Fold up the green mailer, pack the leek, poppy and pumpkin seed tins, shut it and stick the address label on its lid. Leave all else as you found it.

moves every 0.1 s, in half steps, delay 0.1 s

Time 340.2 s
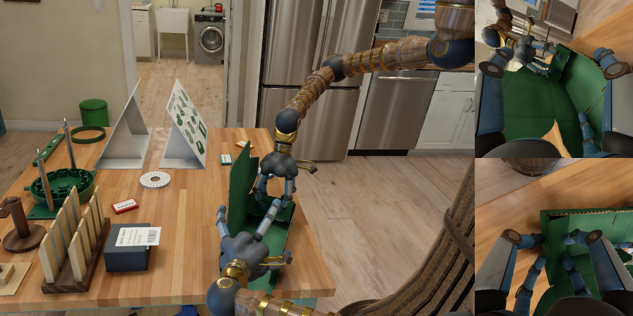C528 R537671490490597476413480455054t500463679i537500679m500537679r464499679e599579592 L520660439526518595584544468195t500609679i610500679m500391679r397500681e592621331

R490516496529500486500i498499500 Lt500499501
R494510497519500490500r500504499
Lm501499500
Ri499500499
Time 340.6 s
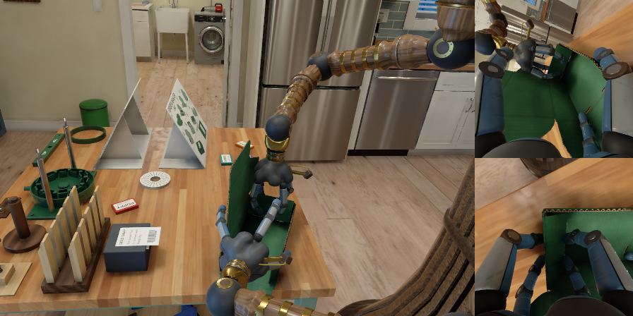C528 R536674489500600494411497454055t500462679i537499679m500537679r464499679e584576582 L519660439526518595584544468195t500609679i610500679m500391679r397500681e592621331

Rt500502499 Lt500499500
Rt500501499i498500499r500503500
R497502503501498499500t500510496i486500495m500487495r513501495 Lm500501500
R498504507501498496500t500519491i472500487m500473487r527500487 Lt500501500
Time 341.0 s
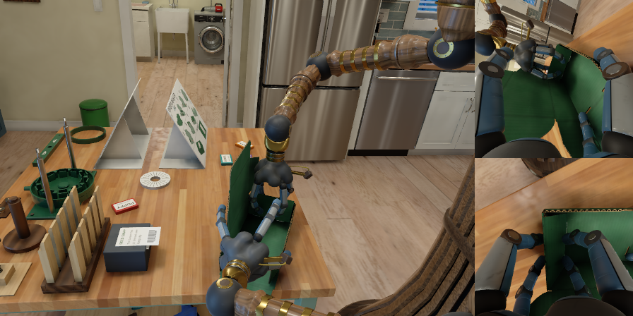C528 R536674489500600495411498454054t500463679i536500679m500537679r464500679e583576582 L520660439526518595584544468195t500609679i610500679m500389679r397500681e592621331

R497504508502500493500t500527486i463500479m499464479r537500479 Lt500501500m500501500
R497504508502500493500t500522488i473498484m498474485r532502481
R498504507503500494500t500519490i482495490m495484491r525504485 Lt500499500
R498502507503500494500i488493494m494489495r520507488e490490496 Lr451512469
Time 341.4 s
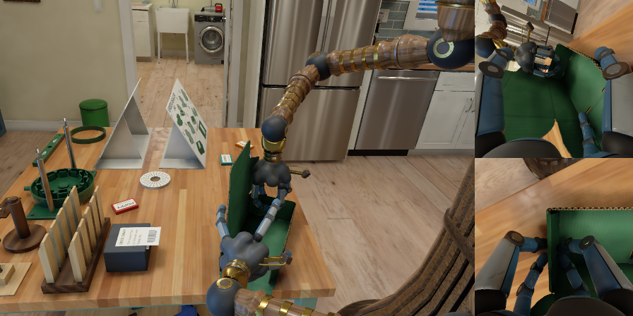C528 R536675491504600496412502453020t500476673i515503670m503515669r480495671e582576581 L519660439526518595584544468195t500611679i610500679m500390679r397500681e592621331

R497502508503500494500
R497504508503500494500t500512493i488492492m494489494
Ri488492492 Lm500501500
R500502503500500497500i488492492r516506490
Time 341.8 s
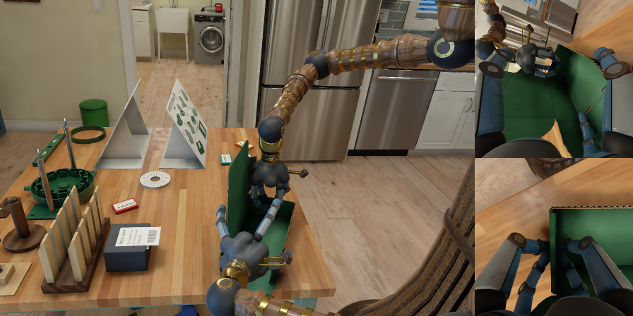C528 R536676493507600498412505453013t500481671i514502670m503514669r484497670e581574580 L519660439526518595584544468195t500610679i610500679m500390679r397500681e592621331

Ri488491492m493490494
Lr451513469
Rr516507490
Ri488490492m492491494 L504520501
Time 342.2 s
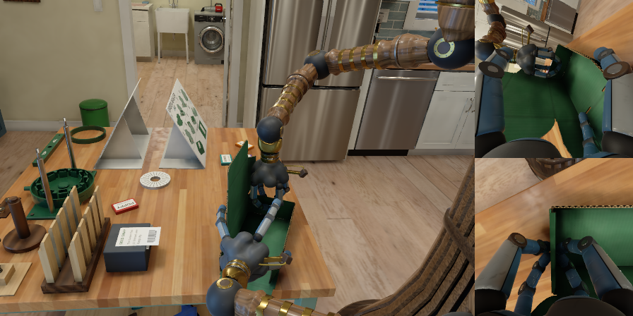C528 R536676493508600498412506453012t500482671i514502670m503514669r485497670e581575580 L520660439526518595584544468195t500610679i610500679m500391679r397500681e592621331

L504504501499502496500
Ri488489492r516508489 L504488496500504500500
Rm491491495 L496480473501504501500m500500501
Ri488488492 L487480446499502501500
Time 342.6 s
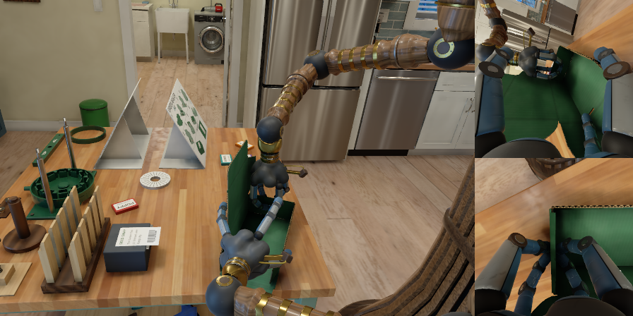C528 R536676493508600498412506453012t500482671i514502670m503514669r485497670e581574580 L520658440528517595583546467195t500610679i610500679m500391679r388505678e592621331

R503500503t500509494 L480488422497500503500r468507476e491472470
Rr516508489 L477496411496500501500m501500500r477503482
Ri488487491m490491494 L476500403496500501500r484502488
Rr516509489 L477500408r490501493e488474479
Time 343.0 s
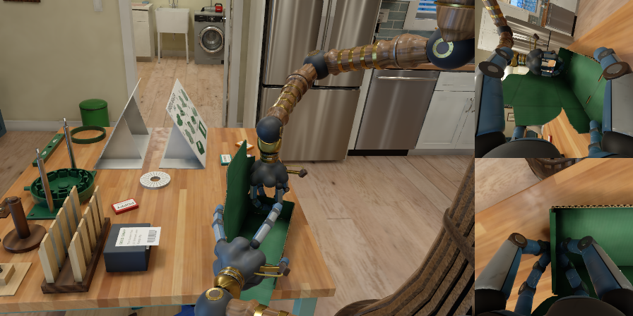C528 R535676493508600498412506453012t500482671i514502670m503514670r485498670e581574580 L516654426529516594580550467195t500610679i610500679m500390679r368509667e591617326

Ri488486492 L487502440r500501500
Rm490492495 L496502476m499500500r505500503
Rt500510494 Lr510499506
Rm489492495 L503500500r513498507
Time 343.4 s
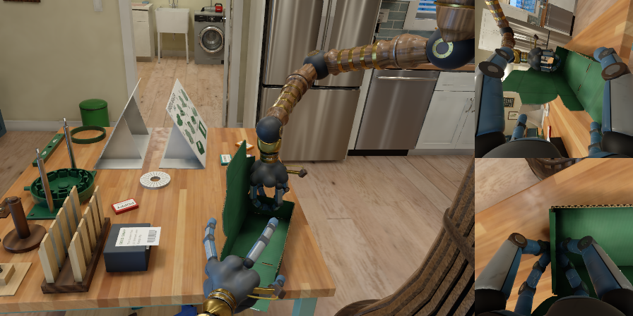C528 R535676493508600498412506453012t500482671i514501671m503514669r485498670e581574580 L512654413529517594580550467195t500610679i610500679m500390679r367508667e590614323

Ri488485492r516510489 Lr518494510
Lr516493508
Rm488492495r517510488 L503500500
R503500500i489484491
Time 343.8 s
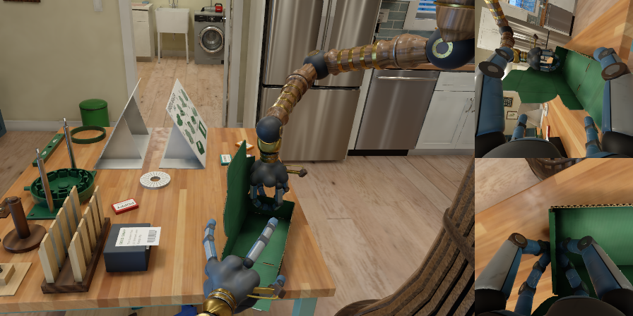C528 R536676493508600498412506453012t500482671i514501671m503514670r485498670e581574580 L512654413529517594580549466195t500609679i610500679m500390679r384502676e590614323

hold
L503500500
Rt501510493i489483491r517511488
R503500500t501510493m487492495
R503502500t501510493m487493495 L513498504497496503500t500495500i495500500m500505500r506500500
R503506500t501510493i489482491 L532492513489488505500t500490500i489500500m500511500r512500500
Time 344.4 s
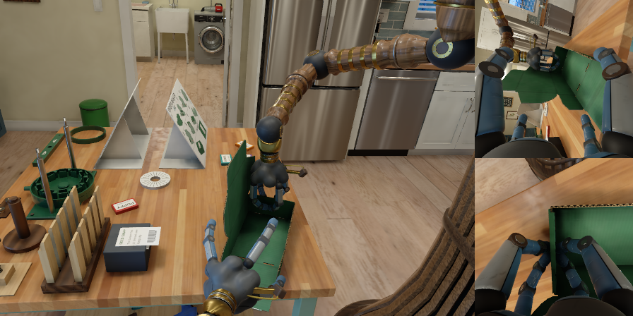C528 R536676493508600498412506453012t500482671i514501671m502514670r485498670e581574580 L513654413529518594580549466195t500609679i610500679m500390679r390500679e590614323

R503508500t501510493 L546486519482480507500t500490500i488500500m500511500r512500500
R503512500m486493496r517512488 L551482521480478508500t500492500i489500500m500510500r512500500e581508452
R503514500 L549484522480480508500t500494500i489500500m500510500r512500500e573500454
L549486522480480508500t500494500i489500500m500510500r512500500e567498460
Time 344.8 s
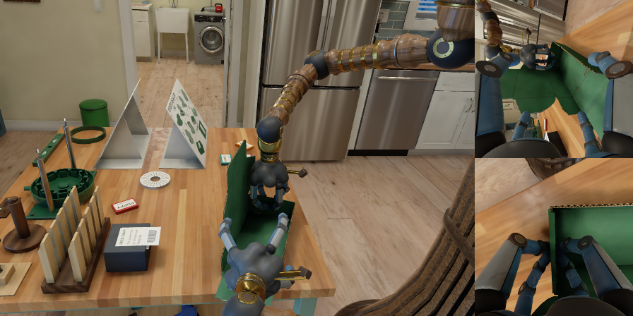C528 R536676493508600498412506453011t500482670i514501670m502513669r485497670e581575580 L523651418512534593582549472171t500596679i594500679m500405679r407500679e610616311

Rt500507496i484499490m498487491r514503491 L549486525482480507500t500494500i489500500m500510500r512500500e564494463
L551484523482480507500t500493500i489500500m500510500r512500500e556486463
L551484523480480508500t500493500i489500500m500511500r512500500
Ri485498490m496488492 L549484522480480508500t500492500i489500500m500511500r512500500
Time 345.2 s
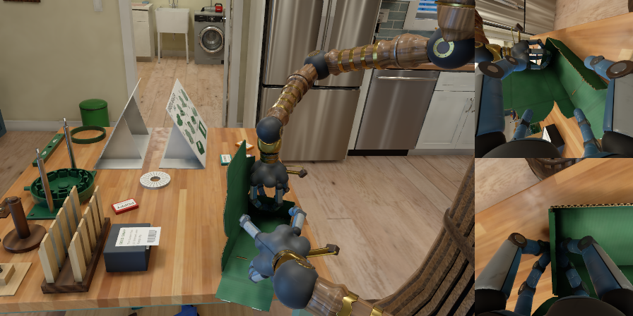C528 R536676493508600498412506453011t500482670i514502670m503513669r486497669e581575580 L533649423495547588583551478150t500588679i580500679m500418679r422500679e623614303

L549484525482480507500t500491500i489500500m500511500r512500500
L549486528482480507500t500491500i488500500m500511500r512500500
L549490530483478505500t500491500i488500500m500511500r512500500
L546494533486476505500t500491500i488500500m500512500r512500500
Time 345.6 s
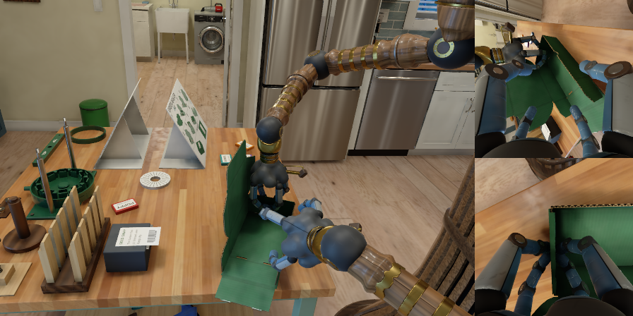C528 R536676493508600498412506453011t500483670i514502670m503513669r486497669e581575580 L542647427480557580584552483129t500578679i568500679m500430679r434500679e628610298

L543496539487474504500t500491500i488500500m500512500r512500500
L538500542490472501500t500489500i488500500m500512500r512500500
L530506546493470498500t500488500i487500500m500513500r512500500e532564561
L526510550497470497500t500488500i487500500m500513500r512500500e517554558
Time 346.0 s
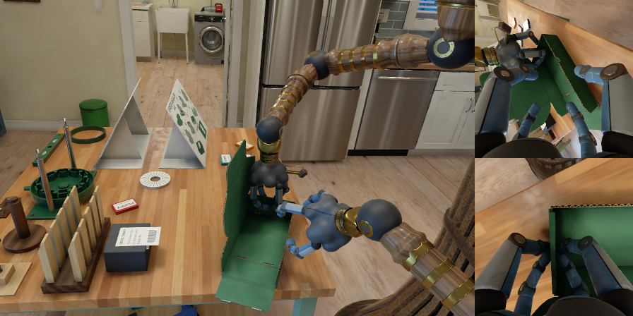C528 R536676493508600498412506453011t500483670i514502670m503513668r486497669e581575580 L550647435464563569585553496102t500566679i554500679m500443679r448500679e638619305

Ri485496491m496488493r513505492 L525512551499472496500t500487500i487500500m500513500r512500500e509548555
L522514551500472494500t500487500i487500500m500513500r512500500e505544557
L520516550501470496500t500487500i487500500m500514500r512500500e500542558
L522516551501470496500t500486499i487500499m500514499r513500499e496540559
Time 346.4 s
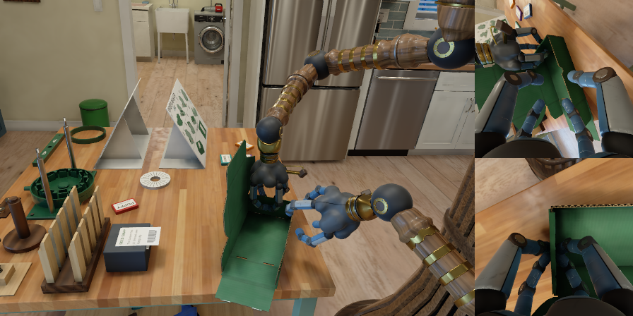C528 R536676493508600498412506453011t500483670i514502670m503513669r486497669e581575580 L555650447450564558585550518067t500547679i537500679m500461680r464500679e641632320

Ri485498490m497488492r514503491 L520514553501470496500t500486499i486500499m500514499r513500499e489538563
L520514553501470496500t500487500i487500500m500514500r513500500e486536566
L520516553501472496500t500488500i488500500m500513500r512500500e483534569
L520516553501472496500t500488500i494500500m500506500r505500500e482534573
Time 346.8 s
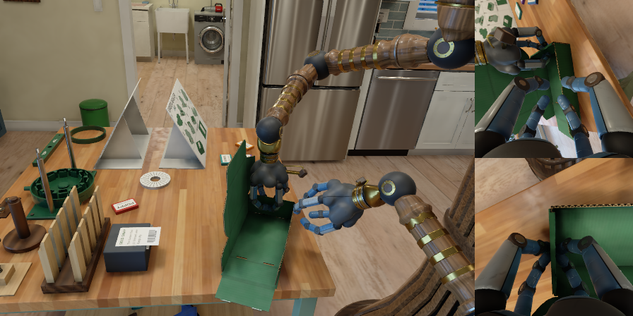C528 R536676493508600498412506453011t500483670i514502670m503513668r486496669e581575580 L558653457442565549581547535038t500532679i523500679m500475680r477500679e639638330

L522516554501470496500t500487499i495500499m500506499r505500499e480532577
L523516558501470496500t500498499i494500498m500506498r505500498e476528584
L527514565501476496500t500492495i483500491m500518491r517500492e475524583
L530512568501486499500t500497500i499500500m500501500r500500501e489522580
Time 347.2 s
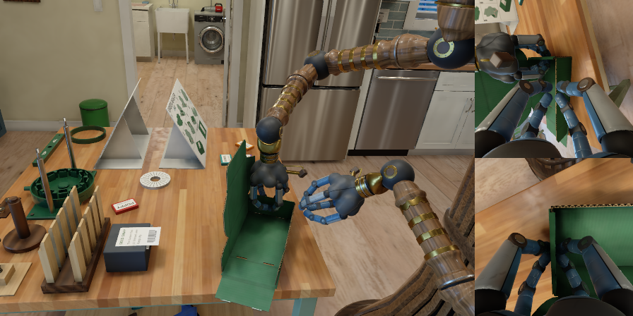C528 R536676493508600498412506453011t500483670i514502670m503513668r486496669e581575580 L562657469435566536573543553018t500522678i516500678m500484678r484500678e635644347

L527512568500494500500t500494498i494500497m500506497r505500497e504520576
Rr513504492 L510508565t500489494i484499490m500517489r516499489e503516572
L498504555t500501502i505499502m500496502r496499502e496510559
L498502530t500502502i501499501m500501500r499499501
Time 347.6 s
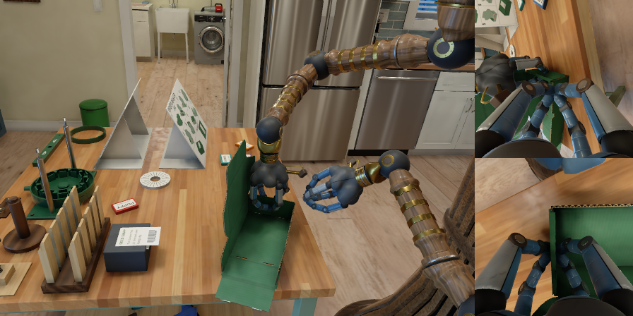C528 R536676493508600498412506453011t500483670i514502670m503513668r486496669e581575580 L566660486433567533571543556006t500515676i509501675m500489676r490501675e634649367

L500500506t500503502i503499502m500499501r498499502
Lt500500501i505500502m500497501r496499502
Lm500496502
Rr513505492
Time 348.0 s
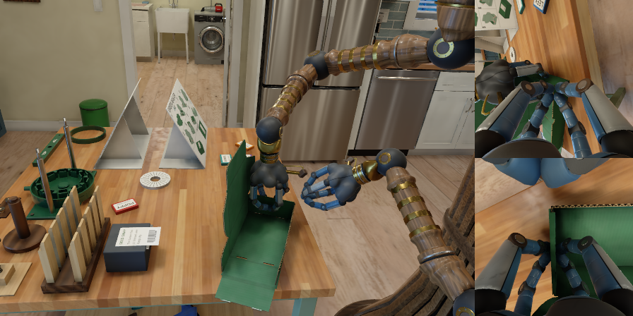C528 R536676493508600498412506453011t500483670i514502670m503513668r486496669e581575580 L565660486433567533571543556012t500517678i515500678m500485678r485500678e634649368

Lr498500501
hold
L499498499
hold
hold
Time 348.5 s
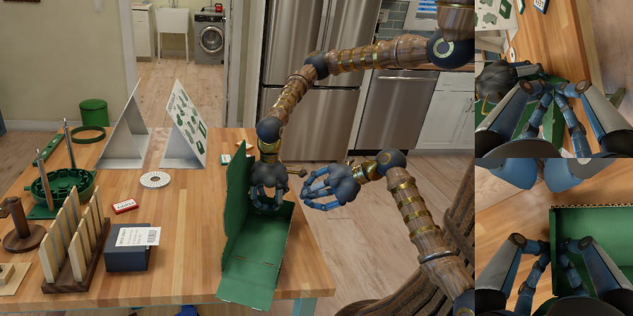C528 R536676493508600498412506453011t500483670i514502670m503513668r486496669e581575580 L565660487433566534571543556013t500517679i517500679m500484679r484500679e634649368

L484500504e496500510
L466500508500498500500e494502523
L459500512e505504534
L460500514501498499500e516506537
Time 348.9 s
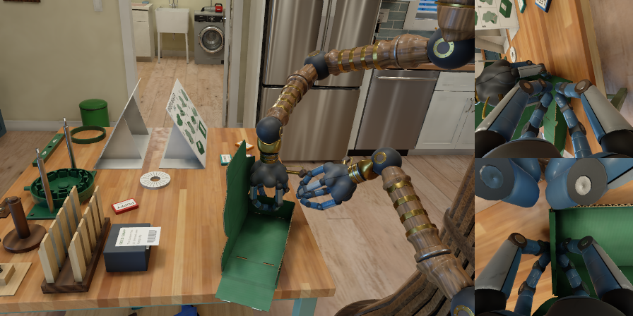C528 R536676493508600498412506453011t500483670i514502670m503513668r486496669e581575580 L561660488433567533571543556013t500517679i517500679m500484679r484500679e633649370

L464502509
Ri485497490 L470508507500498500500
R503516500 L483514503
R503522500 L496522499
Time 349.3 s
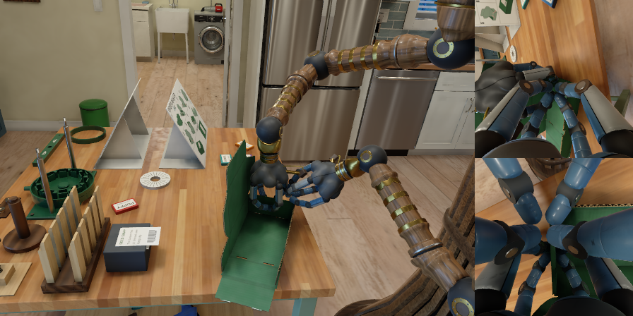C528 R536676493508600498412506453011t500483670i514502670m503513668r486496669e581575580 L553661490433567532570542557013t500517679i517500679m500483679r485499678e637650378

R503526500i485498491r513504492 L499528496r496503502
R503530500 L497532497r492504504
R503532500 L499536499r487506507
R504530499 L499538501r481506510
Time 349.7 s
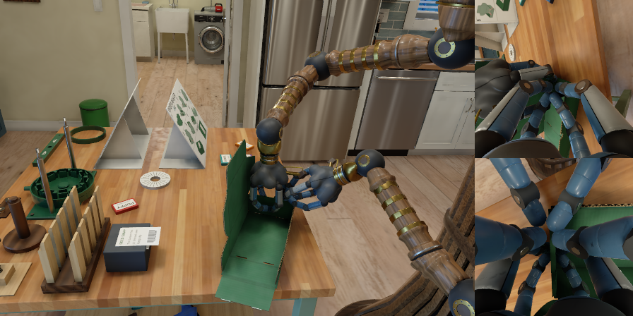C528 R536678493508600498412506453010t500483670i514502669m504513668r488495668e581576580 L553664490433567532570543558016t500517679i517500679m501481680r496495671e635650375

R504526499 L497532503r475507514
Lr468510516
L496522504r463513519
Lr458515519
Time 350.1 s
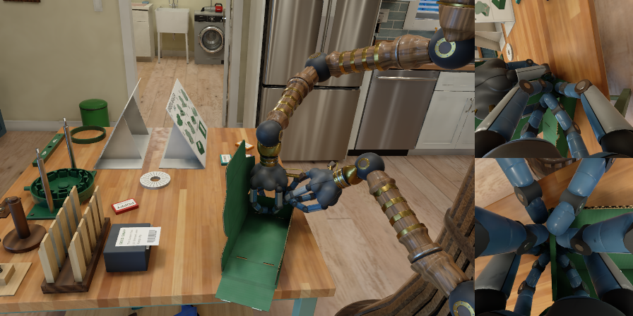C528 R536679493508600498412506453010t500483669i514503669m504513668r489494667e581577579 L553667489433567531570543557019t500517679i517500679m500478681r503490667e634650374

Lr454517520
Lr450518521
Lr446520521
R503520500 Lr441522521
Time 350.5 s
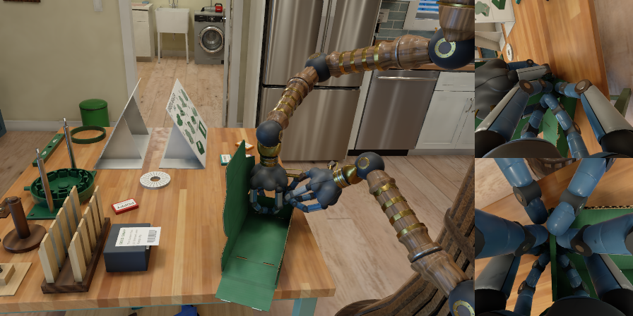C528 R536680493508600498412506453010t500483669i514503669m504513668r489494667e581577579 L553666489433567531570543557019t500517679i517500679m499478682r502490668e635650375

R503524500 L494530503r437523521
R503526500 L496534501r434524520
Lr434526520
R503522500 L494534503r434528520
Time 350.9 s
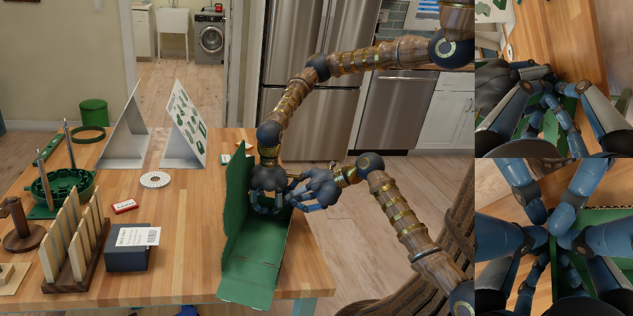C528 R536680493508600498412506453010t500483669i514503669m504513668r489494667e581577579 L553666489433567531570544557019t500517679i517500679m498478682r501490668e634650374

Lr434529520
Lr434531519
Lr434532519
Lr434533519
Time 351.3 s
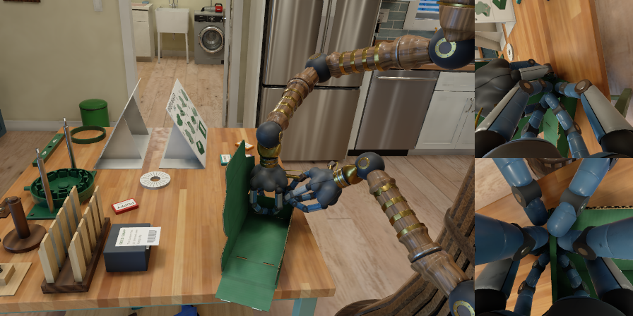C528 R536680493508600498412506453010t500483669i514503669m504513668r489494667e581577579 L553666489433567531569544557019t500517679i517500679m498478681r501491669e634650375

L497536503r434534518
R501522499 L497540503r434536518
R501524499 L497542503r434537518
L496542504r433539517
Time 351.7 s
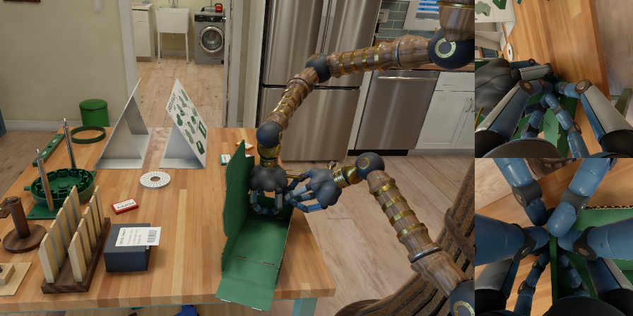C528 R536680493508600498412506453010t500483669i514503669m504513668r489494667e581578579 L553666489432567531569544557019t500517679i517500679m499478681r501491668e634650374

Lr433540517
hold
hold
hold
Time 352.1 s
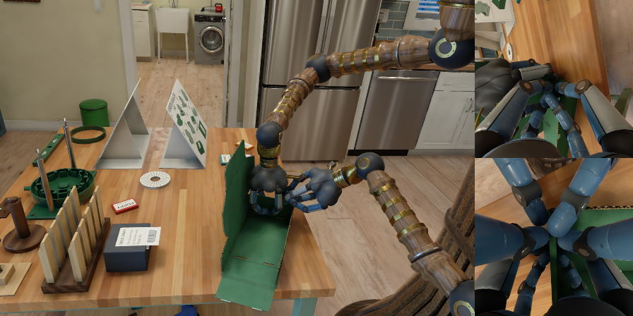C528 R536681493508600498412506453010t500483669i514503669m504513668r489494667e581578579 L553666489433567530569544557019t500517679i517500679m499478681r502491668e634650375

R503522500 L496544504
L496546504
L496546504
hold
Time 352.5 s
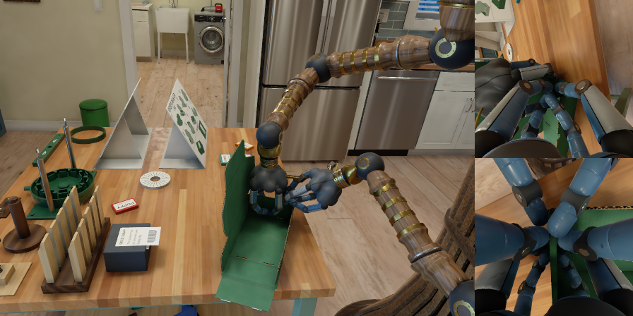C528 R536681493508600498412506453010t500483669i514503669m504513668r489494667e581578579 L553667489433567530570544557019t500517679i517500679m499478681r502491668e634650375

R501522499
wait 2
L496520507
L496496507
L497480508506500500500
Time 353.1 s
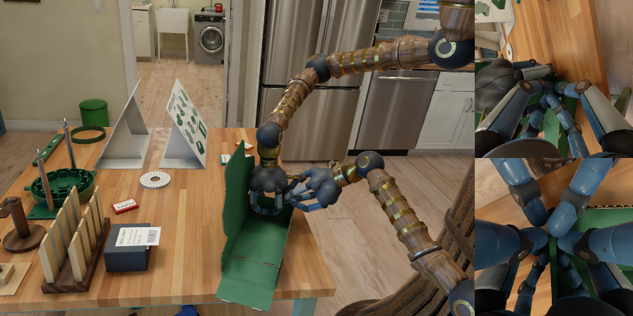C528 R536681493508600498412506453010t500483669i514503669m504513668r489494667e581578579 L553665489433568530570544557019t500517679i517500679m499478681r496494672e635650376

L508474503r442539511e508500506
L548486484
L580506467r458530504
L558514471r467520502
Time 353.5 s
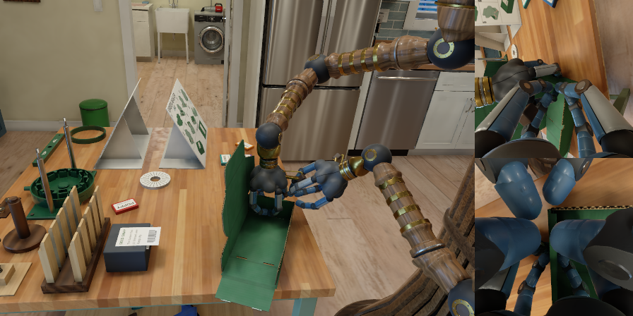C528 R536681493508600497412506453011t500483670i514503669m504513668r489494667e581578579 L559659488433567532570543557014t500517679i517500679m500483679r454528685e635650375

L520504486r527482497
Lr541475494
Lr539475493
hold
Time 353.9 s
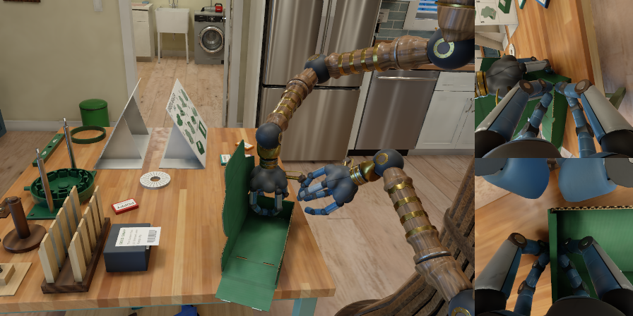C528 R536681493508600498412506453011t500483670i514503669m504513668r489494667e581578579 L563660485433567532570543558014t500517679i517500679m500483679r470511683e630649367

Lr509492497
hold
L501502499
hold
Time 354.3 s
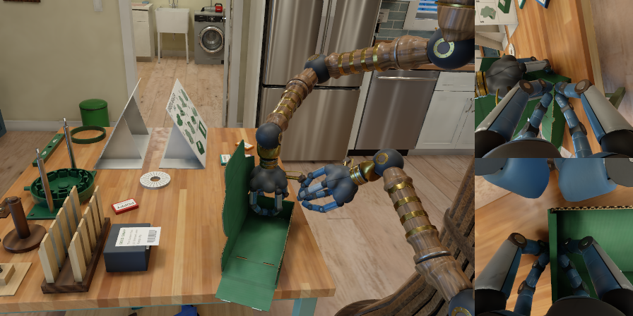C528 R536681493508600498412506453011t500483670i514503669m504513668r489494667e581578579 L563660485433567532570542558014t500517679i517500679m500483679r483500679e630649367

hold
hold
L513502499500512508500t500506500i506500500m500494499r494500500e469488466
L524502499498526516500t500512500i511500500m500489499r488500500e436474434
L527500499498530518500t500516500i516500500m500484500r483500500e430468428
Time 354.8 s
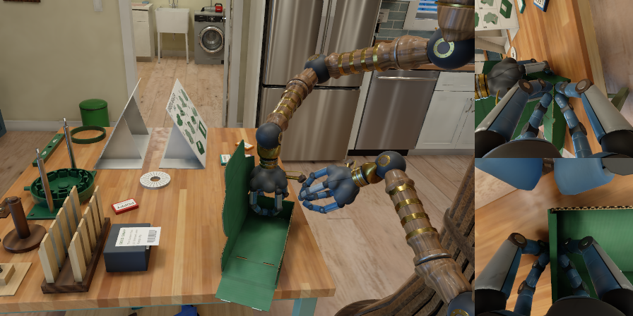C528 R536681493508600498412506453011t500483670i514503669m504513668r489494667e581578579 L566660485432563537572547551024t500522679i521500678m500479678r479500678e624646360

L527502502501532518500t500517501i518500501m500482501r481500501
L528502503501532518500t500513501i515500501m500485501r485500501
L528500503498532518500t500508500
L527500502498532518500r496500500
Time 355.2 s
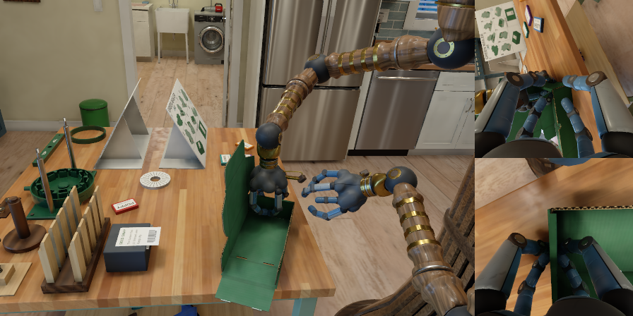C528 R536681493508600498412506453011t500483670i514503669m504513668r489494667e581578579 L571660487434555551574557536057t500539679i538500679m500462679r461500679e614641350

L525502500498532518500
L527502502501532518500
L527502502501532518500
L523502503498530518500
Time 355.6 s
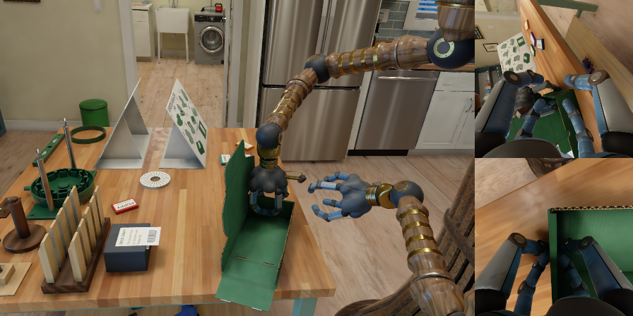C528 R536681493508600498412506453011t500483670i514503669m504513668r489494667e581578579 L578660488441545567571569516062t500541679i541500679m500459679r459500679e602631338

L518502505498530518500
L511500506500532517500
L504502507500532517500
L498502510498532518500
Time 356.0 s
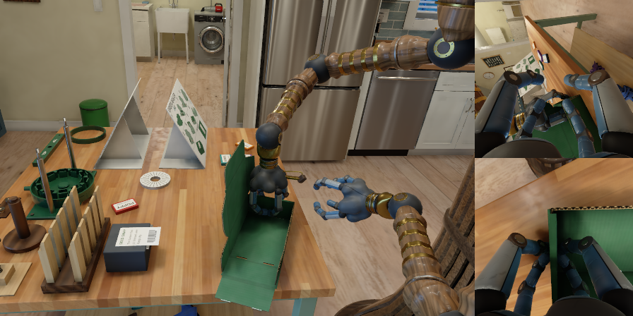C528 R536681493508600498412506453010t500483670i514503669m504513668r489494667e581578579 L581660490452539579562578499062t500541679i541500679m500459679r459500679e593623333

L496502510500532520500
L497502508500532520500e465464487
L497504508498532518500e468466490
L498502510500532517500e460462497
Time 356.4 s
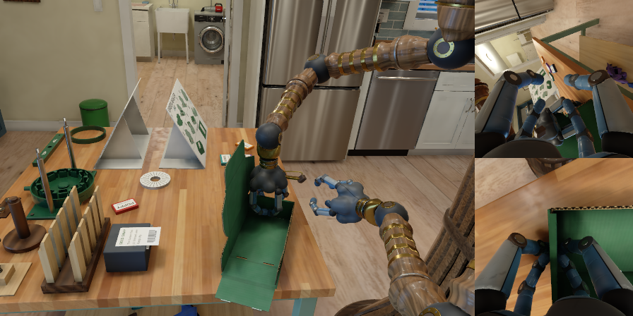C528 R536681493508600498412506453011t500483670i514503669m504513668r489494667e581578579 L581660492465534587550585487062t500541679i541500679m500459679r459500679e586616331

L497502511500532517500
L497502511498532518500
L494502511498530518500
L479502512498526516500
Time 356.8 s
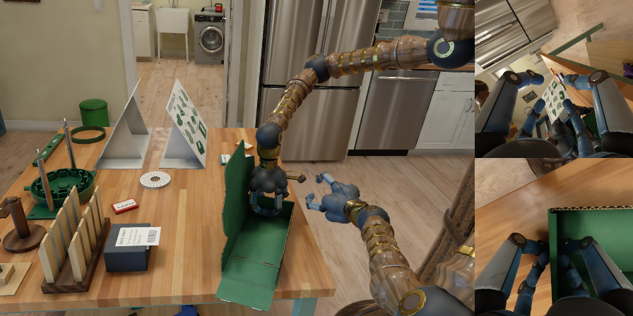C528 R536681493508600498412506453010t500483670i514503669m504513668r489494667e581578579 L580661495482531593533591476062t500541679i541500679m500459679r459500679e577608332

L460502516500520511500
L446504519500512506500
L443504516
L463502508
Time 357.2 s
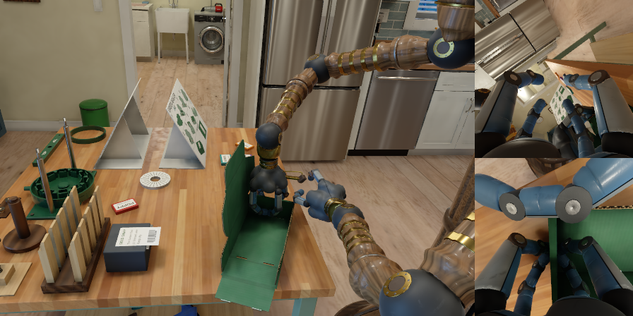C528 R536681493508600498412506453010t500483670i514503669m504513668r489494667e581578579 L570662499492531595524593472062t500541679i541500679m500459679r459500679e570603336

hold
hold
L501498499
hold
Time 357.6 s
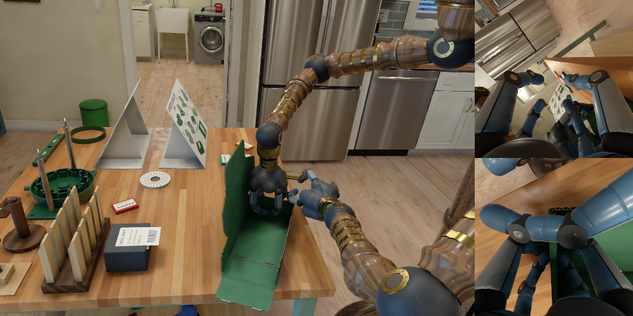C528 R536681493508600498412506453010t500483670i514503669m504513668r489494667e581578579 L568662500492531595524593472062t500541679i541500679m500459679r459500679e570603336

hold
hold
L501500501
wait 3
R503510500 L537492484
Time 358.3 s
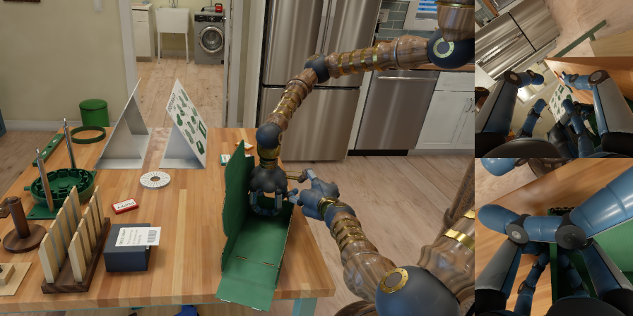C528 R536681493508600498412506453011t500483670i514503669m504513668r489494667e581578579 L568662500492531595524593472062t500541679i541500679m500459679r459500679e570603336

R501504501 L567486466499498499500e505486473
R497504511 L555484450493490493500
R490504524 L522486442487482487500
R485504531 L502490442488478484500
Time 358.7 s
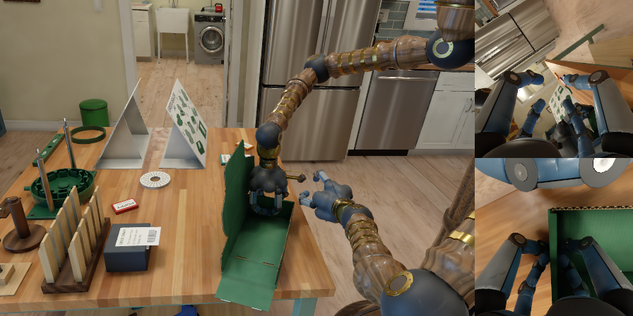C528 R535681494509600498412506453011t500483670i514503670m504513668r489494667e582578580 L577660493489533594527592471062t500541679i541500679m500459679r459500679e569599332

R484504532e503492506 L494490445486476483500
R485504531e501488507 L491490445486476483500
R485504531e503494506 L491492445485476484500
R485504531 L490492443485474484500
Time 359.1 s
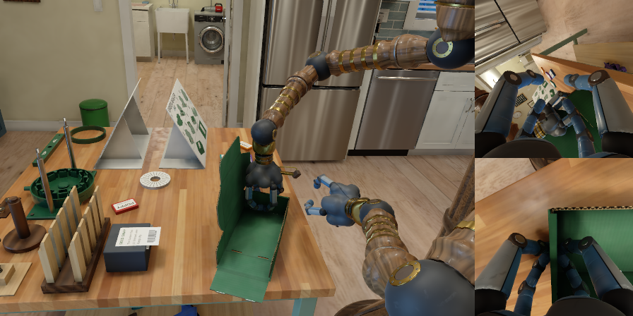C528 R532681501509600497412506453011t500483670i514503670m504514668r489494668e583575582 L576658479477546586546583468062t500541679i541500679m500459679r459500679e566587325

R484504532 L490490443486474483500e489458483
R484504532 L491492445485476481500e489456486
R487504529 L492492449485478484500e490462487
R493504518 L496494467492484491500e496480493
